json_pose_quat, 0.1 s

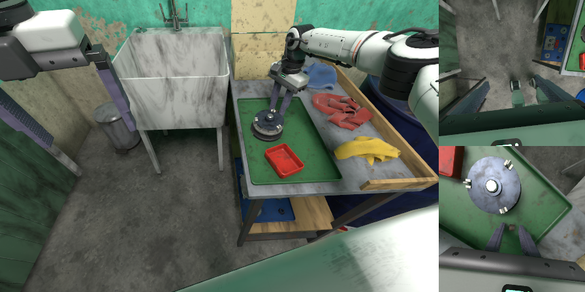R 614 -393 24, 1 1 -100, 96 28 1, 39. L 419 135 259, 0 0 -100, 0 -100 0, 128. Camera 143 -21 489, 60 -18 -78, -28 -96 0
{"right": {"position": [0.614, -0.393, 0.024], "rotation": [0.000, 0.600, 0.800, 0.004], "gripper": 0.039}, "left": {"position": [0.419, 0.135, 0.259], "rotation": [0.001, 1.000, 0.000, 0.000], "gripper": 0.128}}

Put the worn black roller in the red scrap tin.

{"right": {"gripper": 0.000}}
